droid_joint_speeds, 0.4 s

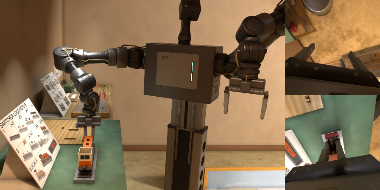R joints 91 57 -119 129 -67 -17 126, 359 -353 80, 0 0 -100, -54 84 0, 22. L joints -30 140 30 120 -58 30 155, 440 366 349, 0 0 -100, 0 100 0, 110. Torso joints 805. Base. Camera 1477 489 605, -88 -44 -21, -45 89 4

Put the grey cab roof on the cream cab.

[0.29, 0.27, -0.06, 0.24, -0.14, 0.14, -0.03, 0.36, 0.00, 0.00, 0.00, 0.01, 0.00, 0.00, 0.01, 0.00, 0.000, 0.000, 0.000, 0.000]
